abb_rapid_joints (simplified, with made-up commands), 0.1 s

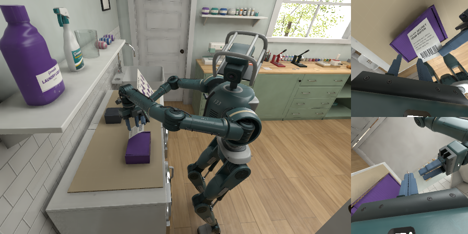R joints 82 37 -110 72 20 66 -7, 512 -55 1036, -11 99 8, 40 -2 91, 0. L joints 99 0 -90 46 96 -103 -5, 560 27 1071, -8 9 -99, -78 -62 0, 40. Torso joints 417. Base. Camera 415 836 1671, -9 -83 -55, -100 8 4
T_ROB_R: MoveAbsJ [82.2,37.4,-110.4,72.4,19.5,66.0,-7.2], v10, fine, tool0;
T_ROB_R: g_MoveTo 0.0;
T_ROB_L: MoveAbsJ [99.1,0.1,-89.8,46.1,96.1,-103.2,-5.4], v10, fine, tool0;
T_ROB_L: g_MoveTo 40.1;
Set_torso [417.2];
Set_base [0.0,0.0,0.0];

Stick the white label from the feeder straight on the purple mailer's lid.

T_ROB_L: MoveAbsJ [99.1,0.2,-89.8,46.3,96.1,-103.1,-5.2], v10, fine, tool0;
